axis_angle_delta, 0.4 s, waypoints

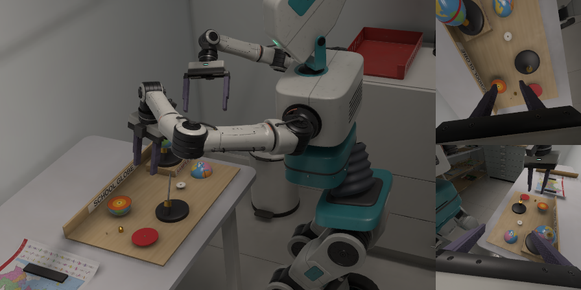R 463 -50 975, -20 73 -65, 98 21 -7, 128. L 527 277 930, 18 10 -98, -95 28 -15, 61. Base. Camera -430 1705 2018, 38 -77 -52, -92 -39 -8

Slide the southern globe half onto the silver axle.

right position: 0.0 0.0 0.0
left position: 4.8 4.2 -5.3; rotation: -0.49 -0.12 0.86 46.2; gripper: 10.4
base: 0.0 0.0 0.0
